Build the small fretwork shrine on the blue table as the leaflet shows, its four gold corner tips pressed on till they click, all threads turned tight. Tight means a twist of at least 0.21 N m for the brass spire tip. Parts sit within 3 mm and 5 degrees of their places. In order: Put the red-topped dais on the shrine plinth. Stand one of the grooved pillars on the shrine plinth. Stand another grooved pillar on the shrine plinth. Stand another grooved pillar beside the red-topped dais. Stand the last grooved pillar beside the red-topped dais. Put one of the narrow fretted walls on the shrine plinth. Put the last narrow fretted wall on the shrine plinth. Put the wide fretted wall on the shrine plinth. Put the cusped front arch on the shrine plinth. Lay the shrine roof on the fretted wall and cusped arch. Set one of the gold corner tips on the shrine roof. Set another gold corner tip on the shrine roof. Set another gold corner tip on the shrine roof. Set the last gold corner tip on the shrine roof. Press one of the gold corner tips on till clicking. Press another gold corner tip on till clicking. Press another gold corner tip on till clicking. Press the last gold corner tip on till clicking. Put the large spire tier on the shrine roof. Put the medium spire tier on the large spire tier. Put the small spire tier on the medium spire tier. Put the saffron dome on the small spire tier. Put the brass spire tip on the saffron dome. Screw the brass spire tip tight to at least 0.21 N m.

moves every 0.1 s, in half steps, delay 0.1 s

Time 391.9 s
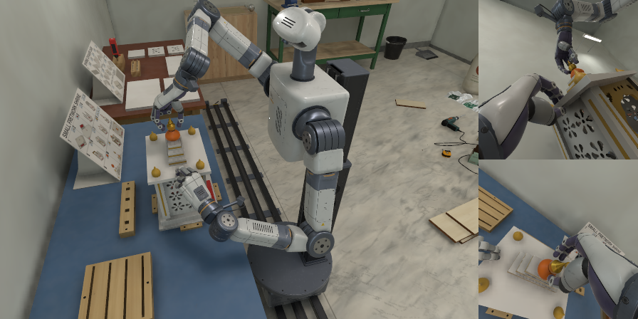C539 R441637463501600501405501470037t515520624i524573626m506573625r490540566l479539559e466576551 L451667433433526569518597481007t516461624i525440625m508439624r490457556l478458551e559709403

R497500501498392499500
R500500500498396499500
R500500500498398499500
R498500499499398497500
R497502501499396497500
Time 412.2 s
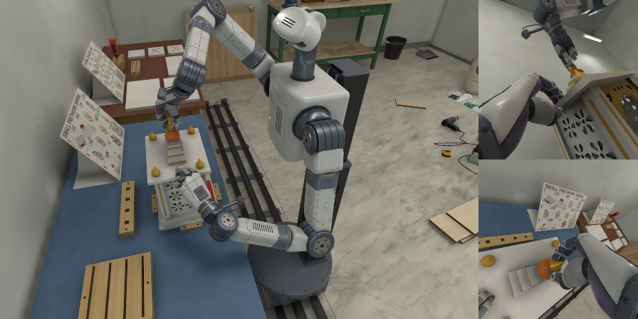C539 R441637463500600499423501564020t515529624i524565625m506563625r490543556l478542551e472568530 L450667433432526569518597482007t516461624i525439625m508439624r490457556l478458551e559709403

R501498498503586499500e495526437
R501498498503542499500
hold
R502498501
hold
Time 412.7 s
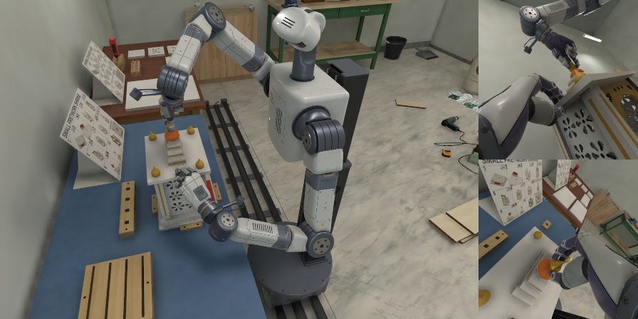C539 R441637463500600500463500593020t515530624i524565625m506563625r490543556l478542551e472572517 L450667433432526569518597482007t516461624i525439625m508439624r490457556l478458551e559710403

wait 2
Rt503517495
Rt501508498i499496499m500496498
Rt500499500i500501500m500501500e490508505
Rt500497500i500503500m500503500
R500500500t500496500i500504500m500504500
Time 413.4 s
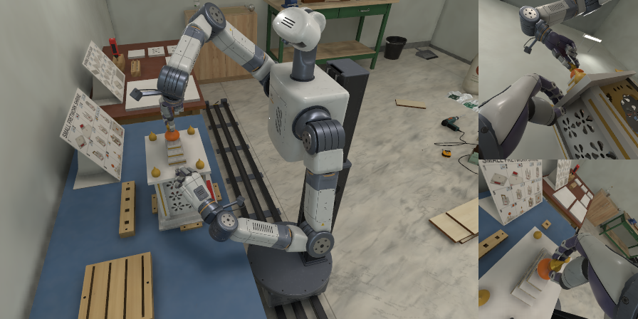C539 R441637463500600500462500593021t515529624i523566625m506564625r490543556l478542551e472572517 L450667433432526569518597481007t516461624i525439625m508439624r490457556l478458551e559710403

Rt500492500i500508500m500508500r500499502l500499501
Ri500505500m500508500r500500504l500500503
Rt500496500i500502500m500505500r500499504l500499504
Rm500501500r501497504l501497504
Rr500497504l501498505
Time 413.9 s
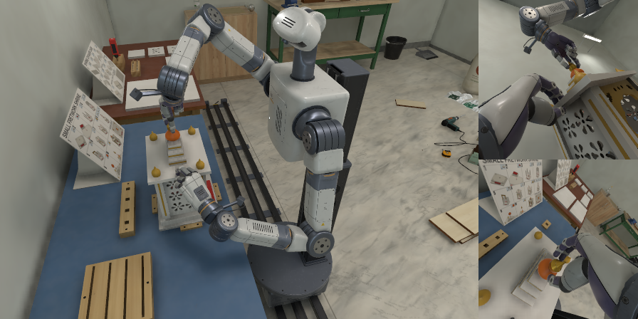C539 R441637463500600500462500593038t515521624i524573625m506574625r490543559l478541554e471573517 L451667433433526569518597481007t516461624i525439625m508439624r490457556l478458551e559709403

Rr500498504
R500500500500468500500r500500502
R499500502500424500500r500500502l501500502
R501500503498392499500r500500502
R501500503498382499500
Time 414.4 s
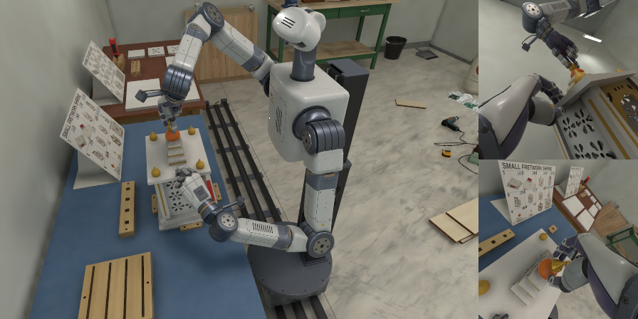C539 R441637463500600500442500581037t515521624i523572625m506573625r490540564l479539559e471572522 L450667433433526569518597482007t516461624i525439625m508439624r490457556l478458551e559709403

R501500503500382500500r500501501
R500500500499382502500
R500500500498382499500
R502500501498384499500e477552613
R501500503498386499500
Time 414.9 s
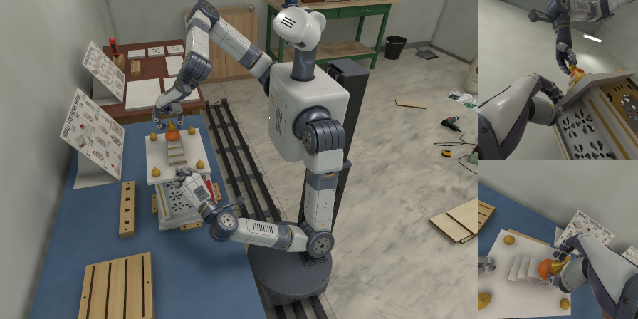C539 R441637463500600501400500492037t515521624i524572625m506573625r490540566l479539560e465576548 L451667433433526569518597482007t516461624i525439625m508439624r490457556l478458551e559709403

R499500502498390499500
R497500501498394499500e479572567
R497500501498400499500e483562543
R500500500498406499500
R501500498499404497500e471566503
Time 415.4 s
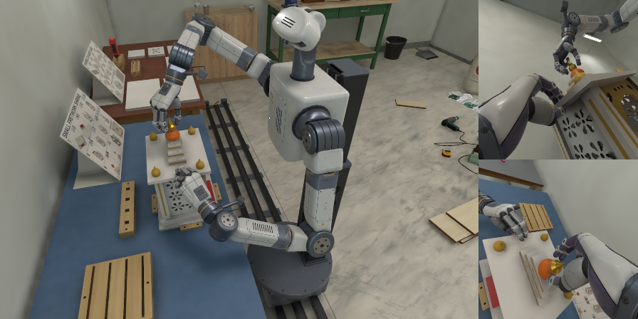C539 R441637463500600501449500414037t515521624i524572625m506573625r490540566l479539560e460592567 L450667433432526569518597481007t516461624i525439625m508439624r490457556l478458551e559709403

R498502499501400498500
R498502499501394498500
R500502500498386499500e465552437
R500500500498380499500
R501498498500380500500
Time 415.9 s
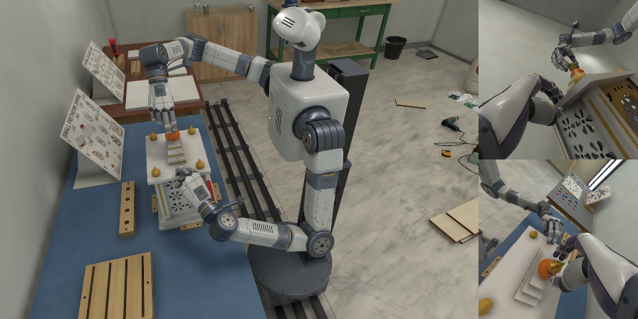C539 R441637463500600500534501406037t515521624i524572625m506573625r490540566l479539560e452608561 L450667433432526569518597481007t516461624i525439625m508439624r490457556l478458551e559709403

R501500498503382499500e482514383
R501500498503382499500 Lt505466481i497513495m497516493
R502500501500414500500
R502500501502458501500
Lm500513494
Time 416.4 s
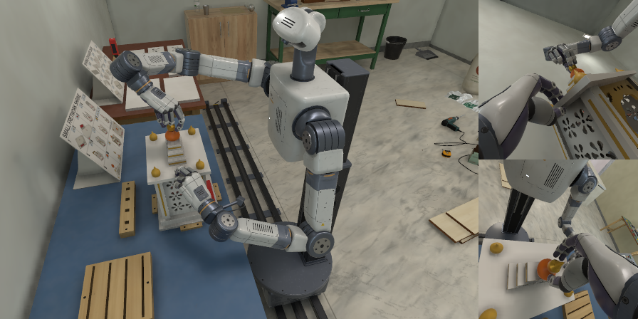C539 R441637463501600499597499475037t515521624i524572625m506573625r490540566l479539560e448612536 L450667433433526569518597481007t516461624i524439625m505439624r490457556l478458551e559710403

Rt500503500i500499500m500497500
Rt500505500i500496500m500495500
R501500498500500500500t500505500m500495500
Rt500505500i500496500m500495500
Rt500504500i500496500m500495500
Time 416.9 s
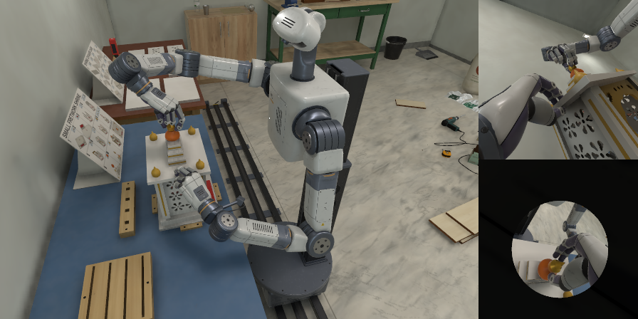C539 R441637463500600500598500479029t515525624i524569625m506569625r490540566l479539560e448612534 L450667433433526569518597481007t515461624i524439625m505439624r490457556l478458551e559710403

Rt500504500i500496500m500495500
Rt500499500i500496500m500495500
Ri500496500m500497500
Rt500507499i500499500m500497499
Rt501516496i499496499m500495497r500500497l500500498
Rt502523493i499493497m500492496
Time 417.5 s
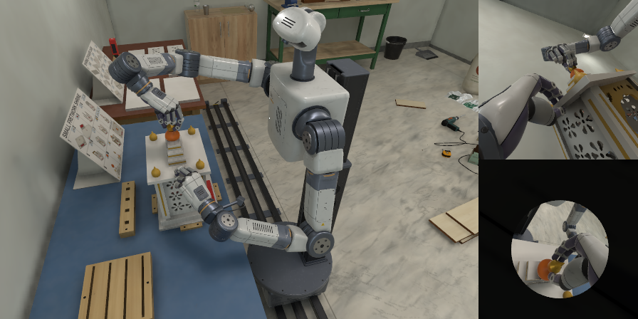C539 R441637463500600500598500479023t515526625i524564625m506563626r490540566l479539560e448612534 L450667433433526569518597481007t515461624i524439625m505439624r490457556l478458551e559710403

Ri499492497m500491496r500500497l501500497
R502500501500502500500t502521493i499491497m499490496r500500497l501500497
R502500501500532500500t502520494r500500497 Lt505466481i498514494
R502500501500576500500r500500497l500500498e502494579
R501500503500608500500m500490496r500500497l500500498
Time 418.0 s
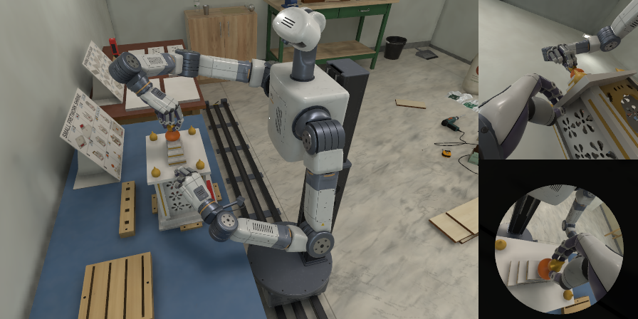C539 R441637463500600500596500472020t515529624i524564625m506563625r490540561l479539556e448612536 L451667433433526569518597481007t515461624i524439625m505439624r490457556l478458551e559710403

R501498504500618500500
R502498501500620500500r500501497l500501498e525476609
R503500499499620502500
R503498499497614501500e540440578
R502498501497608501500r499501499l500501498e545422552
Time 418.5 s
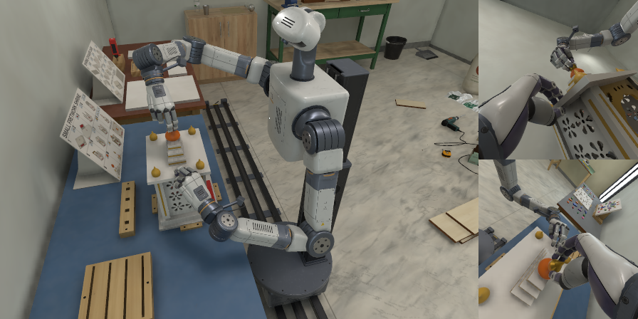C539 R441637463500600502530501405020t515529624i524564625m506563625r490541557l479540553e452607561 L450667433432526569518597481007t515461624i524440624m505439624r490457556l478458551e559709403

R502498501497604501500
R503498499499602502500e543412505
R501500498500600500500r500502499l500501499
R501500498500602500500
R501498498499606502500e536416434
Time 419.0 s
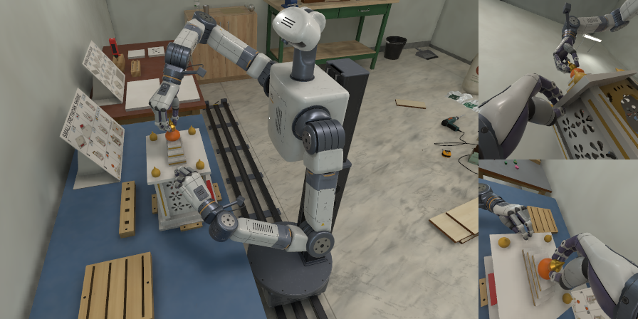C539 R441637463501600500444501417020t514529624i524564625m506563625r490542556l478541551e462587566 L450667433432526569518597481007t515461624i524440624m505439624r490457556l478458551e559709403

R501498498501612503500
R501498498501616503500e535426394
R501498498501620503500
R499498497502620501500t504521493e531458375
R499498497502620501500
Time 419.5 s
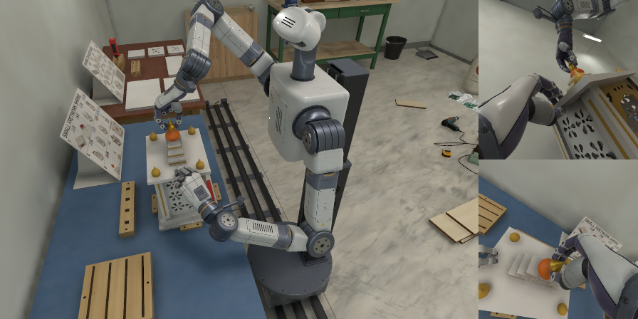C539 R441637463501600499400501499020t514529624i524564625m506563625r490543556l478542551e470570546 L450667433432526569518597481007t515461624i524440624m505439624r490457556l478458551e559709403

R501498498504620501500
R500498500504618501500e512506394
R500498500502616501500e495528413
R501498498502582501500
R500498500502540501500e485524476
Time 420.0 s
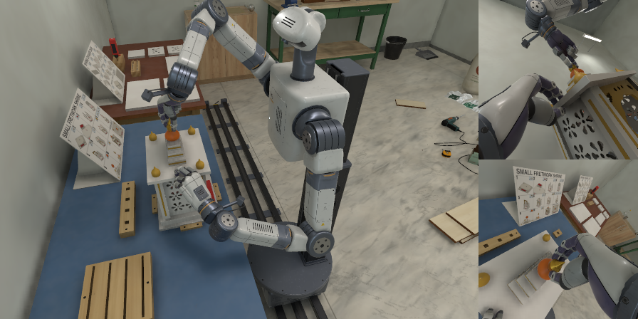C539 R441637463500600499447500585019t515529624i524564625m506563625r490543556l478542551e474569520 L450667433432526569518597481007t515461624i524440624m505439624r490457556l478458551e559709403

hold
hold
hold
hold
Rt502512497i499494499m500494498
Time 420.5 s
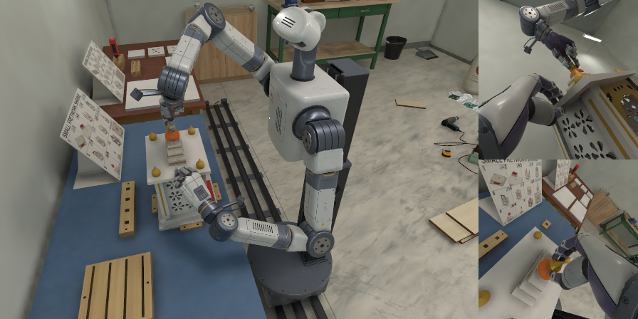C539 R441637463500600500463500593019t515529624i524564625m506563625r490543556l478542551e472572517 L450667433432526569518597481007t515461624i524440624m505439624r490457556l478458551e559709403

R500500500t500502500i500499500m500499500
Rt500498500i500502500m500502500
Rt500496500i500504500m500504500
Rt500493500i500508500m500509500r500499501l500499501
Rt500493500m500509500r500500503
Rt500495500i500504500m500506500r500499505l500499504
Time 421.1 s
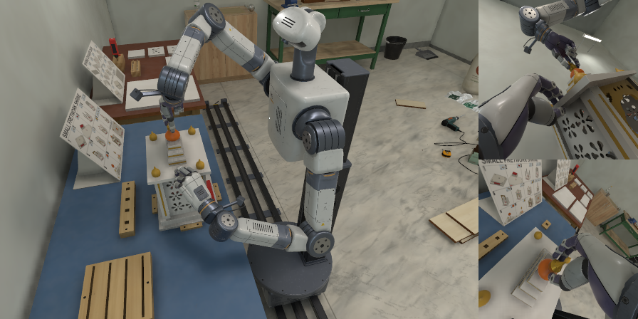C539 R441637463500600500463500593032t515523625i524571625m506570626r490543556l478541551e472572517 L450667433433526569518597481007t515461624i524440624m505439624r490457556l478458551e559709403

Rt500498500m500502500r500497505l501497505
Rm500499500r500498506l501499506
Rr500500503
Rr500501503l500501503
Rr500500502
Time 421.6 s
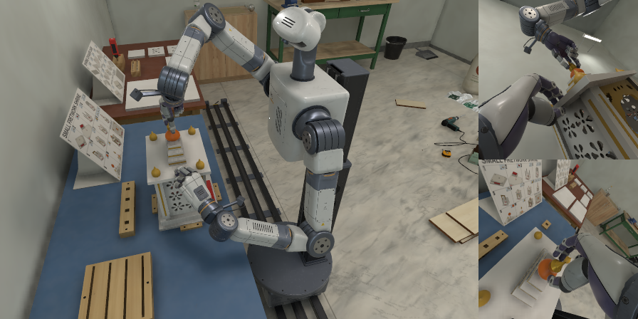C539 R441637463500600500463500593038t515520625i524573625m506573626r490541564l478539558e472572517 L450667433433526569518597481007t515461624i524440624m505439624r490457556l478458551e559709403

R500500500500482500500t500501500
R500500500498440499500
R499500502499404497500r500499501l501499501e499482570 Lt504466482i497514495m500514494
R501498503500386500500
R501498503500382500500
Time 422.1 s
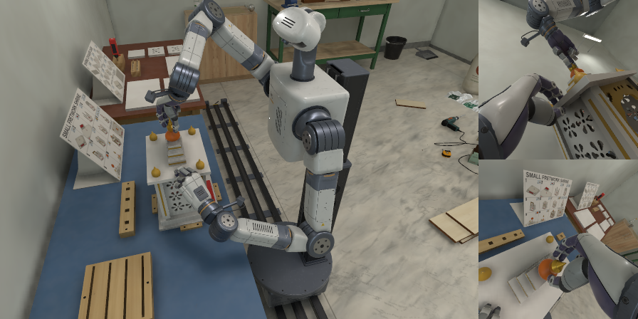C539 R441638463501600500425500567037t515521625i524573625m506573626r490540566l479539559e471570524 L450667433433526569518597481007t515461624i524439624m505439624r490457556l478458551e559709403

R502498501500382500500e482512612
R500500500498382499500
R502500501498382499500e476544617
R501500503498384499500
R499500502498388499500
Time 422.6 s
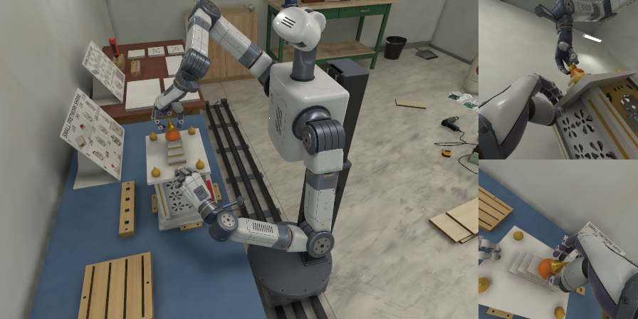C539 R441637463501600501405501470037t515521625i524573625m506573626r490540566l479539560e466575551 L451667433432526569518597481007t515461624i524440624m505439624r490457556l478458551e559709403

R497500501498392499500e473576577
R497502501498396499500
R500500500498400499500
R498500499498402499500
R498500499499400497500
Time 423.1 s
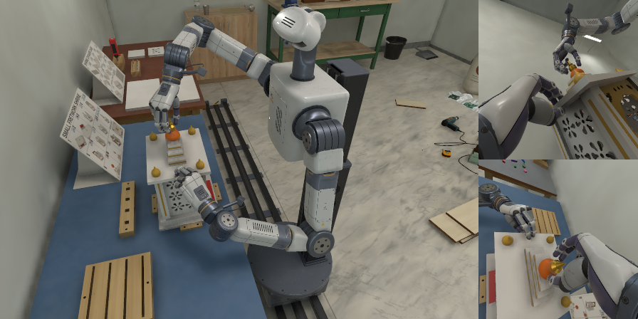C539 R441637463499600501466501406037t515521625i524573625m506573626r490540566l479539560e459593567 L451667433432526569518597481007t515461624i524440624m505439624r490457556l478458551e559709403

R497502501499394497500
R500502500501388498500
R500502500500382500500e467546420
R501500498500380500500
R501500498501380498500
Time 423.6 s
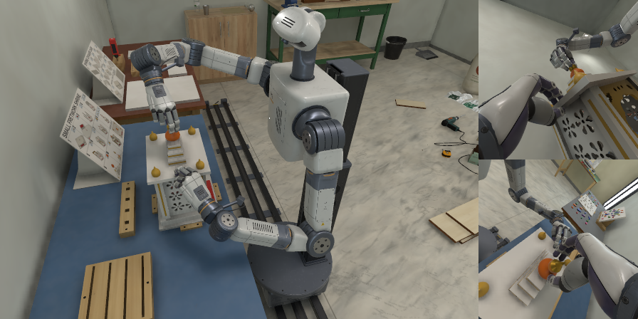C539 R441637464499600500557500418037t515521625i524573625m506573626r490540566l479539560e450610558 L450667433432526569518597481007t515461624i524440624m505439624r490457556l478458551e559709403

R503500499503382499500e489508382
R503500499503402499500
R502498501502444501500
hold
hold
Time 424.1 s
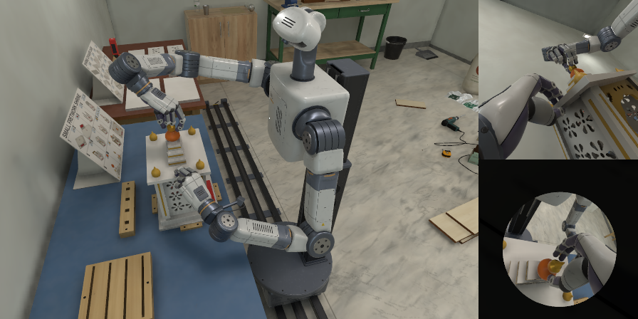C539 R441637463500600499598500479037t515521625i524573625m506573626r490540566l479539560e448613534 L451667433433526569518597481007t515461624i524440624m505439625r490457556l478458551e559709403

Rt500506500i500495500m500494500
hold
R501500498i500495500m500494500
Rt500505500i500495500m500494500
Rt500505500i500495500m500494500
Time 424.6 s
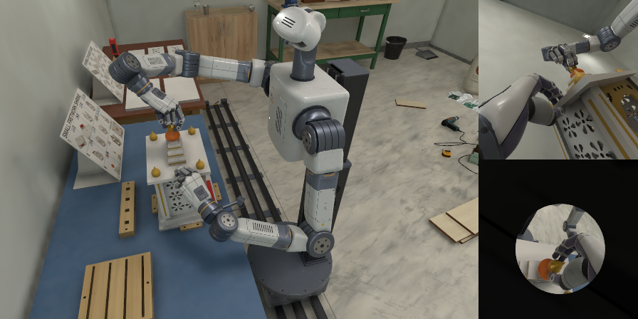C539 R441637463500600500598500479026t515526625i524568625m506566626r490540566l479539560e448613534 L451667433433526569518597481007t515461624i524440624m505439624r490457556l478458551e559709403

Rt500500499i500495500m500494500
Rt500502499i499499500m500498499
Rt501509498i499497499m500495498r500500499l500500499
Rt502518495i499494498m500493496r500500497l500500497
Rt502523493i499491497m500490495l501500497
Rr500500497 Lt504466481i497515494
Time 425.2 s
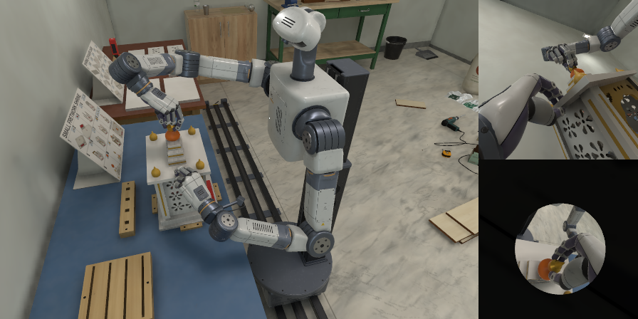C539 R441637463500600500598500479020t515528624i524564625m506563626r490540564l479539558e448613534 L450667433433526569518597481007t515461624i524440624m505439624r490457556l478458551e559709403

Ri498491497m499489496r500500497l501501497
R502500501500520500500
R500500500500564500500r500500497e501496564
R499500502500600500500r500500497l500500498
R501500504500616500500e513488615
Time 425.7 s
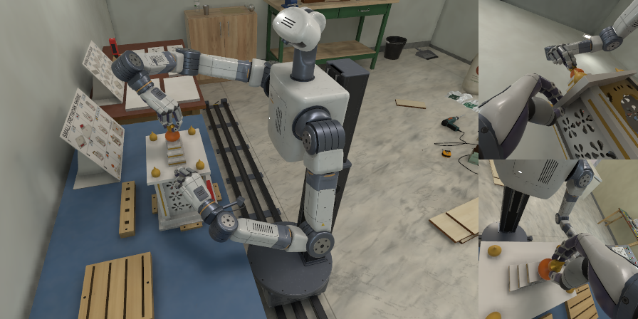C539 R441637463500600501588501453020t515529624i524564625m505563626r490540560l479540555e448612539 L450667432432526569518597482007t514461624i523439624m505439625r490457556l478458551e559709403

R501500503498618499500r500501497l500500498
R502500501497620501500e532460602
R503500499497616501500
R502500501499612502500r499501499l500501499e543428560
R502500501498606499500
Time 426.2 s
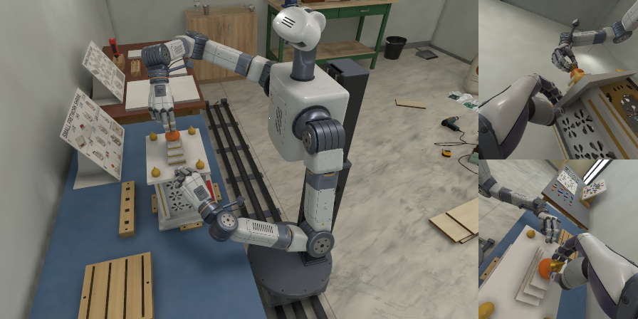C539 R441637463500600501508501400020t515529624i524564625m505563626r491541557l479540552e453605564 L451667433432526569518597481007t514461624i523440624m505439625r490457556l478458551e559709403

R502500501500602500500e543414511
R503500499500600500500r500501499l500501499
R503500499499602502500
R501500498499606502500e533416442
R501500498502610501500
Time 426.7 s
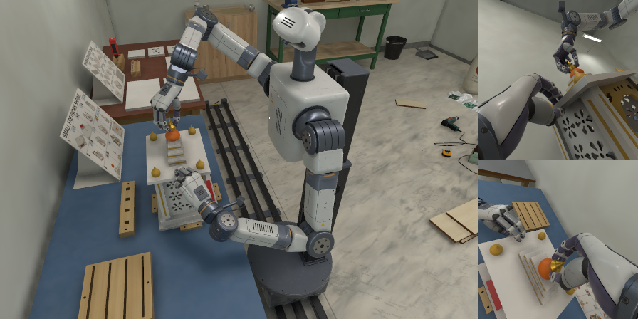C539 R441637463501600499427500431019t514529624i524564625m505563626r490542556l478541551e463586565 L451667433433526569518597481007t514461624i523440624m505439625r490457556l478458551e559710403

R501500498502614501500e532424399
R501500498502618501500
R500498500502620501500e530452379
R500500500504620501500
R500498500504620501500
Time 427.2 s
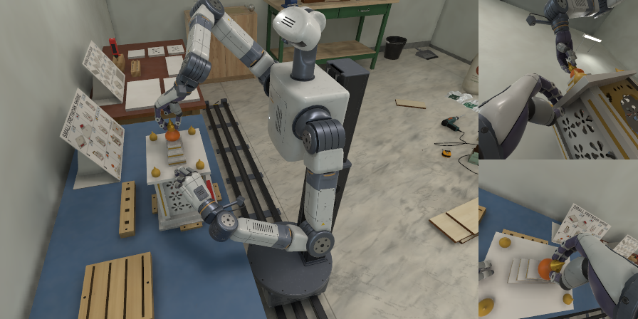C539 R441637463501600499403501524020t514529624i524564625m505563626r490542556l478541551e470569542 L450667433432526569518597481007t514461624i523440624m505439625r490457556l478458551e559709403

R501498498502620501500e517504392
R501500498502618501500e503522408
R502498501502594501500e487534436 Lt504466482m501515493
R500498500503552499500
hold
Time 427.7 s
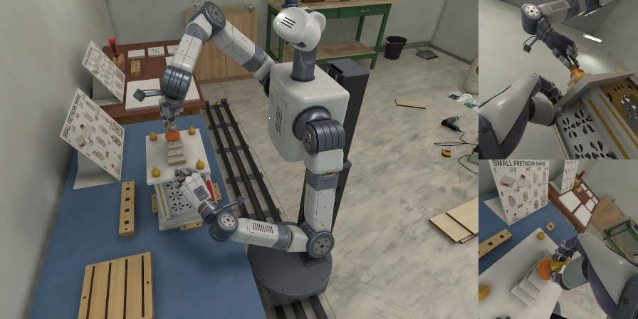C539 R441638463500600500460500591020t514529624i524564625m505563626r490542556l478541551e472571518 L450667433432526569518597482007t514461624i523440624m506439625r490457556l478458551e559710403

R502498501
hold
hold
hold
hold
hold
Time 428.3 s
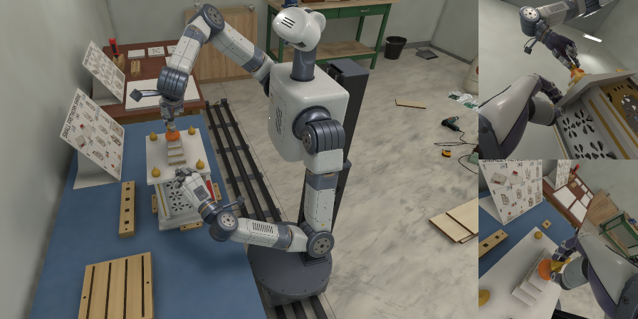C539 R441637463500600500462500593020t514529624i524564625m505563626r490542556l478541551e471573517 L450667433432526569518597482007t515461624i523440624m507439624r490457556l478458551e559710403

Rt502512497i499495499m500493497r500501500
R499500502t500502500i500499500m500499500r500501500
R501500504t500498500i500502500m500502500r500499500
R501500504500492500500t500496500i500504500m500504500r500499500
R499502504500454500500t500493500i500508500m500510500r500499501l500499501
R499500502500412500500t501493500i500508500m500509500r500498503l501497503
R501500503498386499500t501495500i500504500m501506499r500499506l500498505e492486588
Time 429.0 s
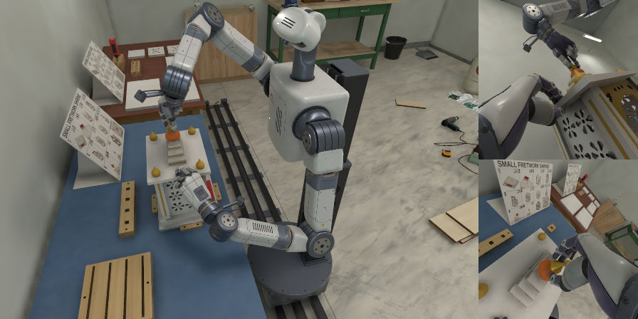C539 R441638464500600500445500583032t514523624i524570625m505570626r490541557l478541551e471572520 L450667433433526569518597482007t515461624i523440624m507439625r490457556l478458551e559710403

R501498503498382499500t501499500i500501500m501501499
R502498501497380501500r500500503l500500502
R500500500499380502500r500500502l500501503e480526616
R500500500500380500500r500500502
R502500501500382500500r500500502e478556611
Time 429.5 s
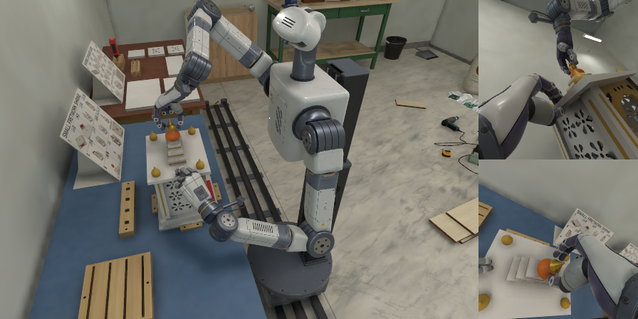C539 R441638464500600501400500494037t515520624i524572625m506573625r490540563l478539557e467573545 L450667433432526569518597482007t515461624i523440624m507439625r490457556l478458551e559709403

R499500502498386499500r500500502l501500502
R499502502498388499500r500500502
R497502501499394497500r500500502
R498500499499396497500l500499501e460606535
R499500497499396497500e447632505
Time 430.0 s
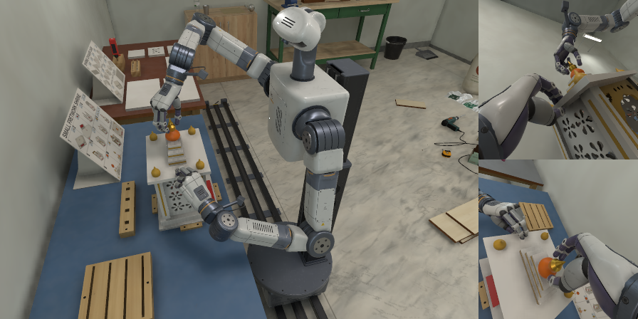C539 R441638464500600501449501414037t515520624i524572625m506573625r490540566l479540559e461590566 L450667433432526569518597482007t515461624i523440624m507439625r490457556l478458551e559709403

R498502499499390497500e445640474
R497502501499386497500
R499502502499382497500
R503500499498402499500 Li499514495m498516492
R503500499500444500500
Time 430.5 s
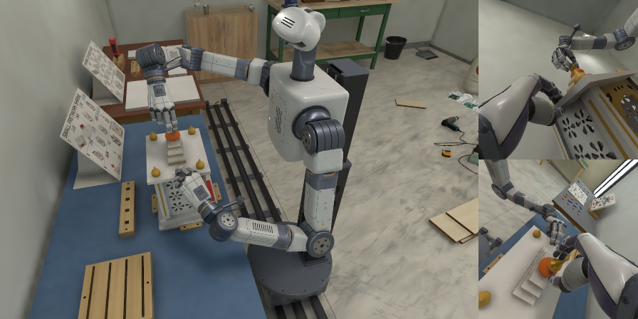C539 R440638464500600500542500409037t515521624i524572625m506573625r490540566l478539560e450617560 L450667433432526569518597482007t515461624i523440624m507439625r490457556l478458551e559709403

R502500501
hold
R502500501501500498500t500505500i500495500m500495500
hold
Rt500505500i500495500m500495500
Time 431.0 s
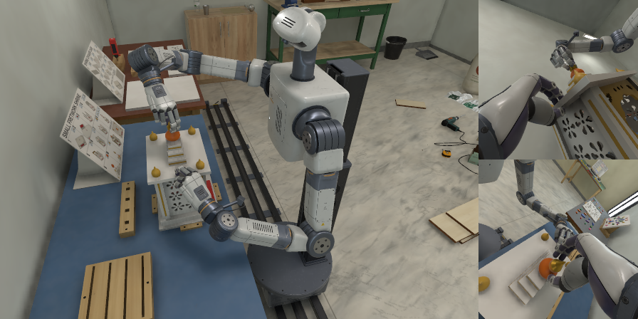C539 R441638464500600500555500417033t515523624i524570625m506571625r490540566l478539560e448619554 L451667433432526569518597482007t515462624i525440624m506439624r490457556l478458551e559710403

Rt500505500i500495500m500495500
Rt500504500i500495500m500495500
Rt500504500i500495500m500495500
Rt500501500i500499500m500499500
Rt501513496i499494498m500494497r500500499l500500499
Rt503527490i498487495m499488494r500500497l501500497 Lt505466481i497513495
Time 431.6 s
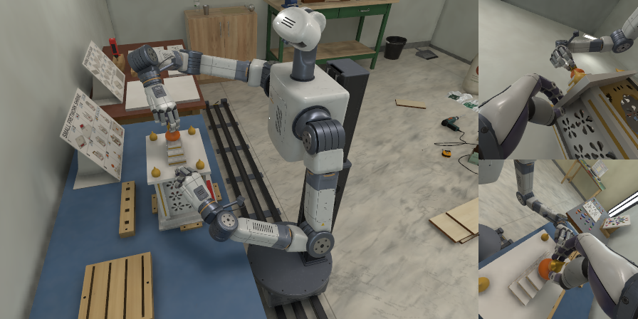C539 R441638464500600500555500417023t515528625i524565626m506566626r490540566l478539560e448619554 L450667433433526569518597482007t515461624i525440625m506439624r490457556l478458551e559709403

Rt504537483i497481493m499482491
Rt504535484r500500497l501501497
Ri497481493m499482492r500500497l501501497
R500498500500514500500r500500497
R500498500500544500500r500500497l500500498
